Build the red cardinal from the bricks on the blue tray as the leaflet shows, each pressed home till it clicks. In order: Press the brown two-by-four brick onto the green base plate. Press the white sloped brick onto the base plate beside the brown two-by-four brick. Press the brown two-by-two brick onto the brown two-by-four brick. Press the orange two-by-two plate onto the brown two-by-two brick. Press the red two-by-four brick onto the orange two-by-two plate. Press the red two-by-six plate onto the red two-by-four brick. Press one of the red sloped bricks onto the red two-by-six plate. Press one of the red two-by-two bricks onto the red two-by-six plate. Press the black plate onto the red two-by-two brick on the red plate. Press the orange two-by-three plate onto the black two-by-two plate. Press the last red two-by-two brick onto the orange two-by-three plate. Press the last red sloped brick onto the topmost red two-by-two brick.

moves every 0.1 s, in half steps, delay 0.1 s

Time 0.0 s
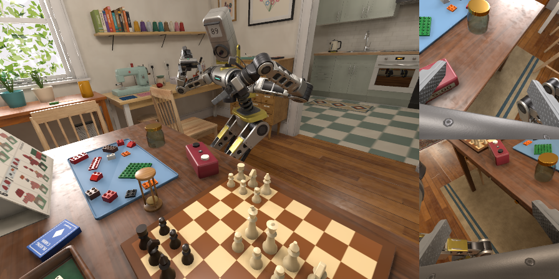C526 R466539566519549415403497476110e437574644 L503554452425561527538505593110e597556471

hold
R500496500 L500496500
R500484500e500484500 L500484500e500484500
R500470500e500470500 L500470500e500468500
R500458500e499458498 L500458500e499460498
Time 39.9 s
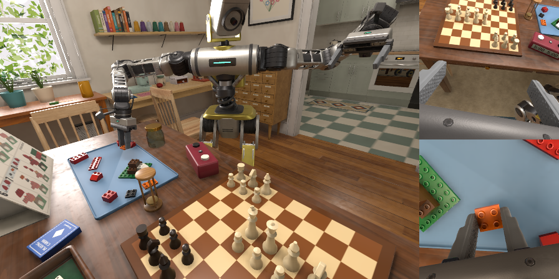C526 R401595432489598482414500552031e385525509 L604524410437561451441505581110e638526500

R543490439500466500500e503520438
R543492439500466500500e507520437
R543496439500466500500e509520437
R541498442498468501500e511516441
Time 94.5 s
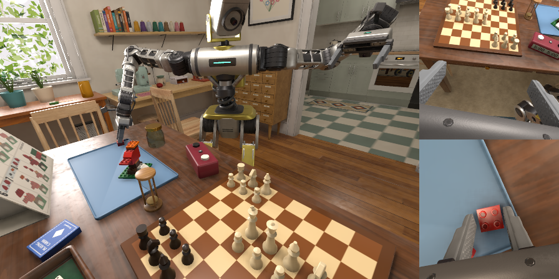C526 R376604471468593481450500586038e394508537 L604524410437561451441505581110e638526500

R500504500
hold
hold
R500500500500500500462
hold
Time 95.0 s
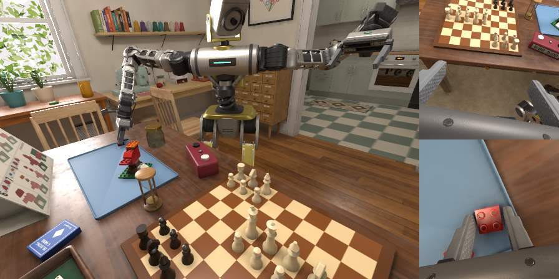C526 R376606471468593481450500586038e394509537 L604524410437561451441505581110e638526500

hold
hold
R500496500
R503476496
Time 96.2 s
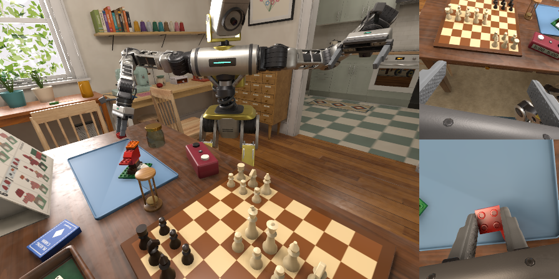C526 R391586450476593472424500565030e392510533 L604524410437561451441505581110e638526500

R554464424500466500500
R553464423500466500500
R554464424500466500500
R554466424499466498500
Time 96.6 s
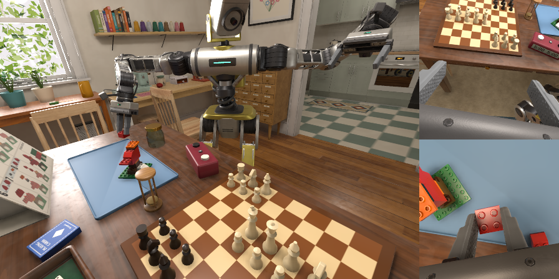C526 R403579433484593467410499543030e387518520 L604524410437561451441505581110e638526500

R552470425499466498500
R552478425498466501500e496524419
R551488431498468501500e501514421
R533508455500478500500e504514449
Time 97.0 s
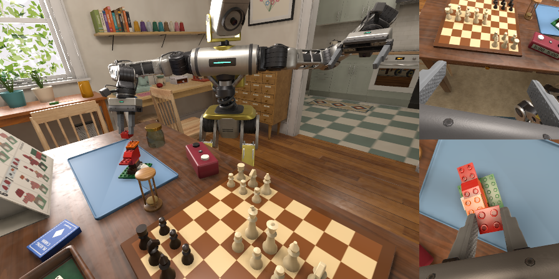C526 R415573416493593464402500519030e385525502 L604524410437561451441505581110e638526500

R514526480500490500500
R505524496
hold
hold
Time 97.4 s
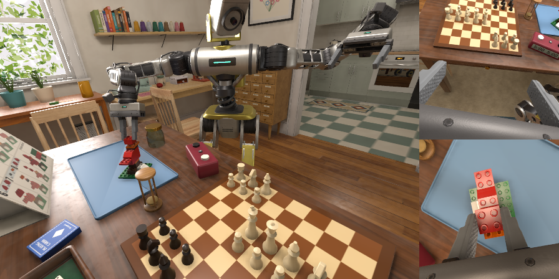C526 R418576412495593463401500511030e385527495 L604524410437561451441505581110e638526500

hold
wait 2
R500504500
R499506498
R499508498
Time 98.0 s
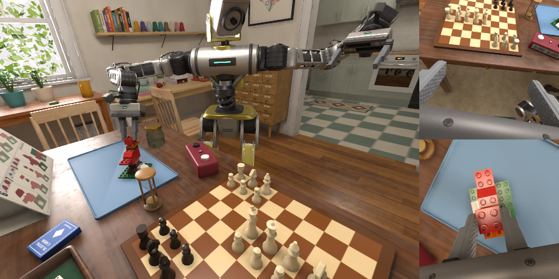C526 R418577412495593463401500511030e385527495 L604524410437561451441505581110e638526500

R500508500500498500500
R500512500
R500518500
R499528498502500499500
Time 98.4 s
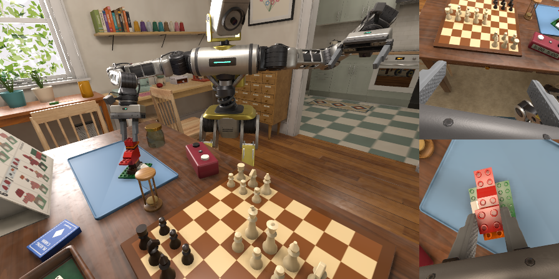C526 R418578412496593463401500511030e385528495 L605524410437561451441505581110e638526500

R499534498504500498500
R500534500504500500500
hold
R500524500
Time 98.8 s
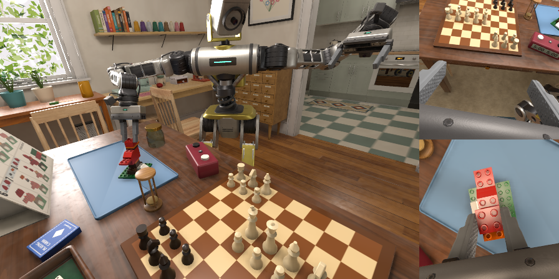C526 R418579412496593462401500511030e385528495 L605524411437561451441505581110e638526500

R500514500504500498500
R500512500
hold
hold
R500512500502500499516
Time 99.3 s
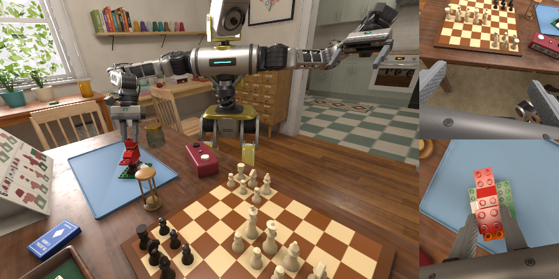C526 R418579412496593463401500511030e385528495 L605524410437561451441505581110e638526500

hold
R499508498502500499500
hold
R500494500
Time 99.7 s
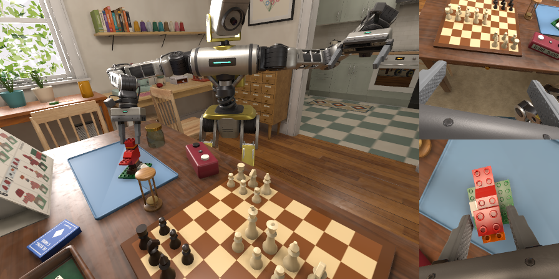C526 R418581412496593464401500511046e385528495 L604524410437561451441505581110e638526500

R500476500
R498460505502502499500
R486466531511506499500
R472486561519512497500
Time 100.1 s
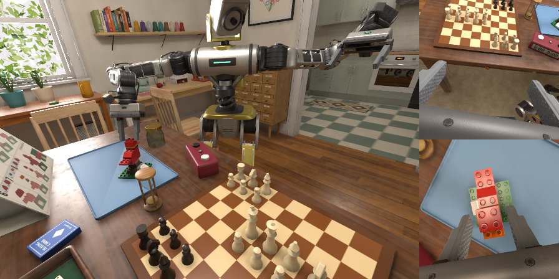C526 R418576412496593464401500511046e385527495 L604524410437561451441505581110e638526500

R460508578522516496500
R459526585527518496500
R460536586529518495500
R459540585528518493500
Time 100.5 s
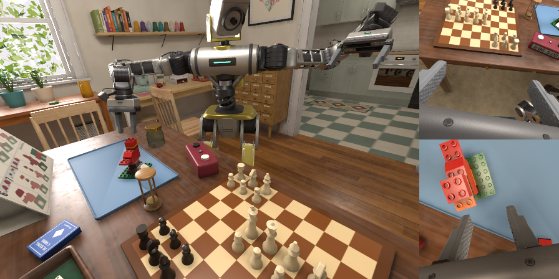C526 R410576428495598480403500522046e385523505 L604524410437561451441505581110e638526500

R459540585527518491500
R459540585525518492500
R460542582524518490500
R461544579524516490500
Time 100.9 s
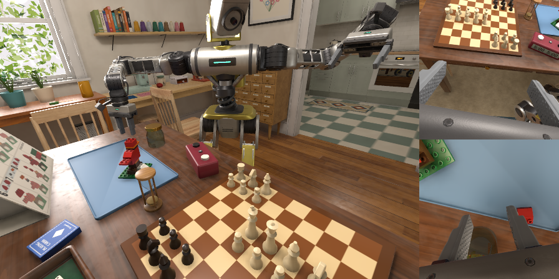C526 R402585447500600501407500536046e386520516 L604524410437561451441505581110e638526500

R465548573522514491500
R470550562518514491500
R481548538511508495500
R491542518505504497500
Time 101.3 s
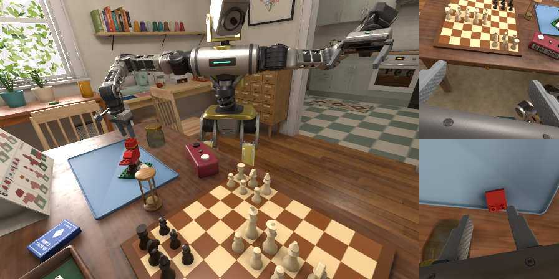C526 R394596463509598516411500546046e387517521 L604524410437561451441505581110e638526500

R498524505
R500508500
hold
R500500500
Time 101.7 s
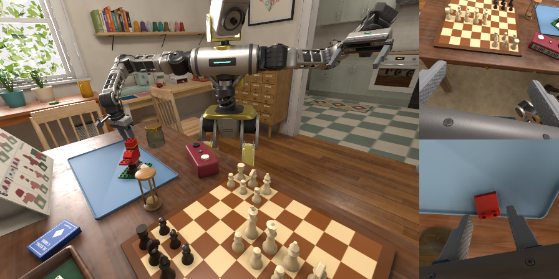C526 R393601465510598519412500548046e387518520 L604524410437561451441505581110e638526500

R500502500
R499512498
R501522497
R502524499
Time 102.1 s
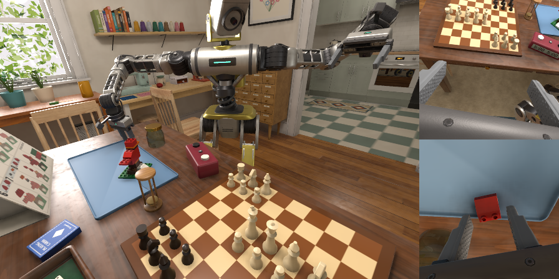C526 R393603465510598519412500548046e387518520 L604524410437561451441505581110e638526500

R500522500
R500514500
hold
hold
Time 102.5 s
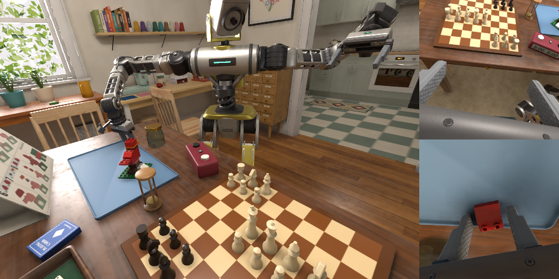C526 R393607465510598519412500548046e386519518 L604524410437561451441505581110e638526500

hold
R500500500498500501460
R500500500500500500460
R500500500500500500461
hold
R499486498
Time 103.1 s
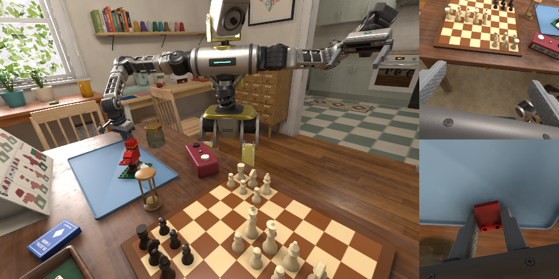C526 R393607465510598518412500548030e386519518 L604524410437561451441505581110e638526500

R501462497500496500500
R504450494500486500500
R507454488500474500500
R509464482500466500500
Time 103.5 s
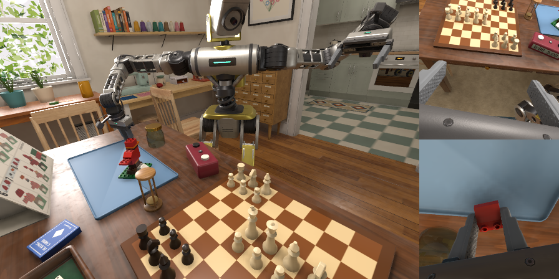C526 R393600464509598518410500544030e387518520 L604524410437561451441505581110e638526500

R508474480502462499500
R508480480502462499500
R510484479500462500500
R511484481500462500500
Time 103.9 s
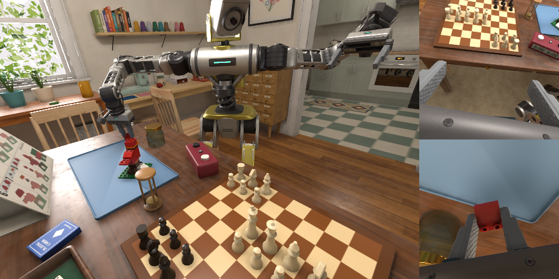C526 R395594460504598521402500517030e386519517 L604524410437561451441505581110e638526500

R509484482500462500500
R508486480500464500500
R510486479500464500500
R510486479500464500500
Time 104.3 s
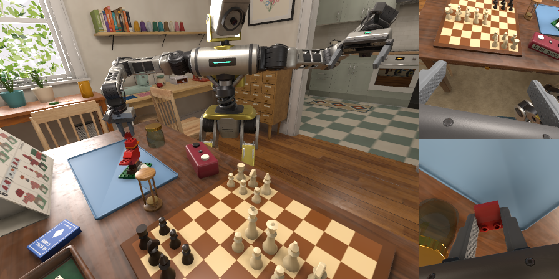C526 R397590456498598521401500489030e385521513 L604524410437561451441505581110e638526500

R511488481500462500500
R509488482500462500500
R508486480500464500500
R508488480500464500500
